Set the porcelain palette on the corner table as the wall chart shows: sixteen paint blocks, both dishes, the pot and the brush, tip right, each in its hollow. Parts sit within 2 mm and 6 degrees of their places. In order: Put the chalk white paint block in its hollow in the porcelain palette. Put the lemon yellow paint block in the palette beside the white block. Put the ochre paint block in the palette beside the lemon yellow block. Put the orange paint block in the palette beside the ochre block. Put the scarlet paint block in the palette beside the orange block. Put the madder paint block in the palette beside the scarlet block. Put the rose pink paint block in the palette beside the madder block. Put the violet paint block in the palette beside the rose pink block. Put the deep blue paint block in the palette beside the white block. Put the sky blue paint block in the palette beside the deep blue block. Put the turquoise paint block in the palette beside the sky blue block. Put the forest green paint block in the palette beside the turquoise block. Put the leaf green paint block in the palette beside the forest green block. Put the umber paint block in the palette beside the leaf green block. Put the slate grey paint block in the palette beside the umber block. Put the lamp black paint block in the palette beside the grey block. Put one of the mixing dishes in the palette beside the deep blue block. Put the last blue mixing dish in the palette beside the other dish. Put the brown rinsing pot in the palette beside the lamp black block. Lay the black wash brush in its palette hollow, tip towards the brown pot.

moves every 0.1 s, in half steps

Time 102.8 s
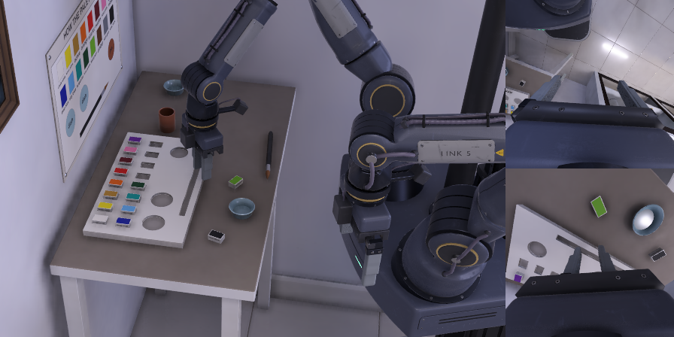C539 R486793611500600500551500414032e529676641 L550738492500600500519500402110e626666478

R601510516500442500500
R571514511500450500500
R534516506500470498500
R513512501500486498500
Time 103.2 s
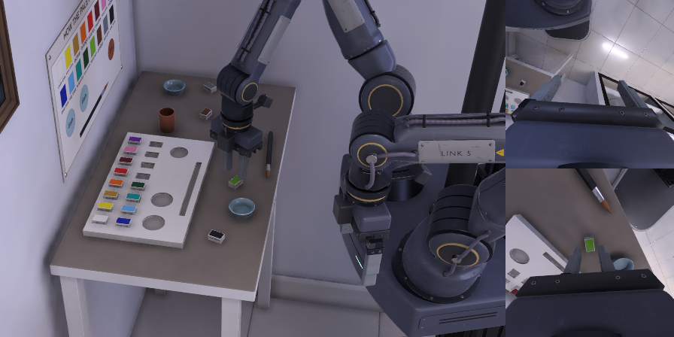C539 R501795613500600500578500437032e535673643 L550738492500600500519500402110e626666478

R502508501
R502502500500498500500
hold
hold
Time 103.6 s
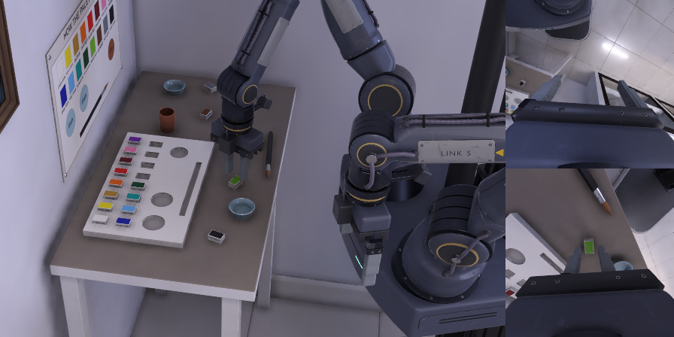C539 R501796613500600499579499439032e534673643 L550738492500600500519500402110e626666478

R500512502
R500526502
R502526500
R502516500500500500468
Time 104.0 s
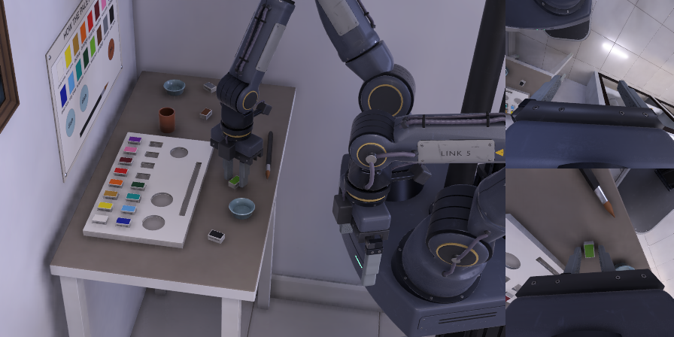C539 R501801613500600499579499439032e531676643 L550738492500600500519500402110e626666478

hold
hold
hold
hold
hold
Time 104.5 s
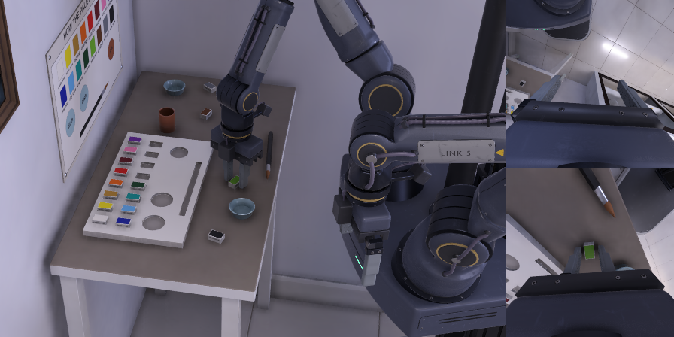C539 R501801613500600499579499439026e530676643 L550738492500600500519500402110e626666478

hold
hold
R502498500
R500488500
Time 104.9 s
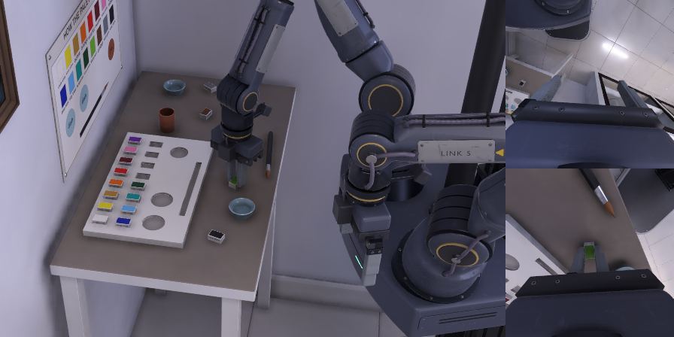C539 R501801613500600499579499439018e530676643 L550738492500600500519500402110e626666478

R496474501500504500500
R474462502500518500500
R447458501502536501500e509496502
R412464501505552503500
